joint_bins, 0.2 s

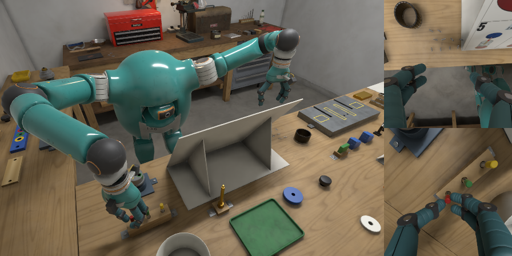R joints 136 59 -102 77 115 -83 -15, 603 -183 72, 0 0 -100, 54 84 0, 7, tips 0 -12 145, 12 12 147, -12 12 147. L joints 126 122 -72 120 -64 106 -60, 338 425 159, -1 -1 -100, 0 -100 1, 74, tips 0 46 145, 12 -45 146, -12 -45 146. Torso joints 359. Base. Camera 930 -119 603, -74 25 -62, 33 94 -1

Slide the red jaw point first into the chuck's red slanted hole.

128 128 128 128 128 128 128 0 128 129 128 128 127 128 128 126 128 128 128 128 128 128 128 128 150 128 128 128 128 128 128 128 128 128 128 128 128 128
